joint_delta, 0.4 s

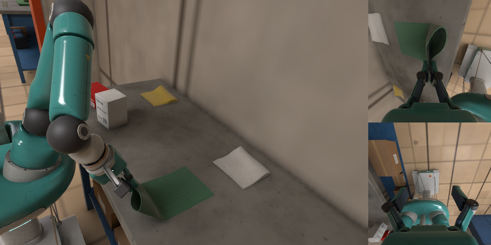R joints -24 43 46 -19 99 22, 555 -85 1114, 0 0 -100, 0 -100 0, 96. L joints -6 11 123 -57 68 40, 387 335 977, 0 52 -86, 1 -86 -52, 3. Torso joints 508. Camera 781 163 1453, -65 54 -54, 57 81 11

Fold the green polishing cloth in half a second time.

R500501499500500500500 L669429375669466166498
